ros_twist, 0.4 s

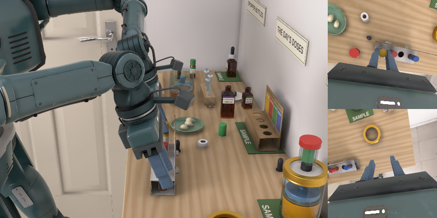R 449 -353 165, 34 -1 -94, -3 -100 0, 44. L 453 -51 107, 34 -2 -94, -4 -100 1, 20. Base. Camera 429 -1000 589, 2 91 -42, 100 -3 0

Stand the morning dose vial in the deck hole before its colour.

right_twist: {linear: {x: 0.000, y: 0.000, z: 0.000}, angular: {x: 0.00, y: 0.00, z: 0.00}}
right_gripper: {position: 0.044}
left_twist: {linear: {x: -0.001, y: 0.000, z: -0.084}, angular: {x: 0.00, y: 0.00, z: 0.00}}
left_gripper: {position: 0.015}
cmd_vel: {linear: {x: 0.000, y: 0.000}, angular: {z: 0.000}}
